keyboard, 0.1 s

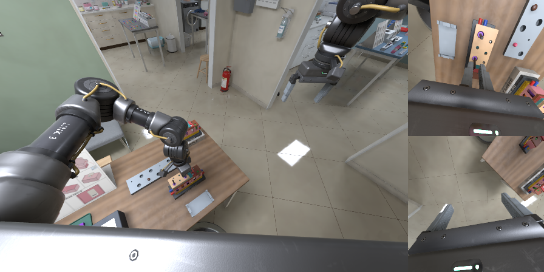R 358 306 420, 0 100 0, -100 0 4, 110. L -101 628 275, 0 100 0, -58 0 82, 14. Base. Camera 1621, 0 78 62, 100 0 0

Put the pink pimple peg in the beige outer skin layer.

L> a10 r4 w7 z3
